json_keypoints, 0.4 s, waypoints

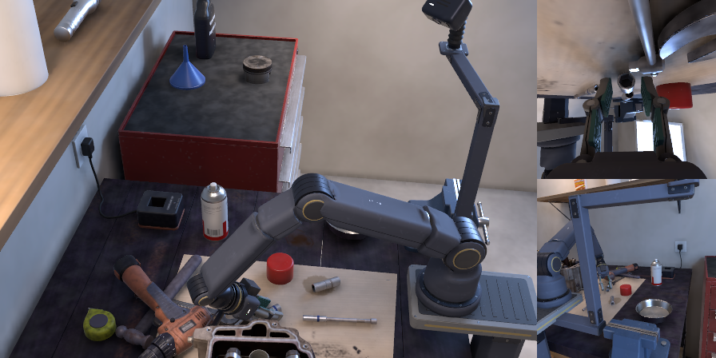R 480 -1 886, -54 -47 -70, 66 -75 0, 37. Camera 378 979 2000, 9 -79 -61, -99 -12 1
{"arm": {"points": [544.3, 55.7, 970.0, 461.2, 21.0, 885.7, 499.0, -22.1, 885.7]}}

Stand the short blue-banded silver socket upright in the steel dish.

{"arm": {"points": [544.9, 54.6, 971.5, 470.1, 12.0, 886.4, 491.1, -12.6, 886.4]}}
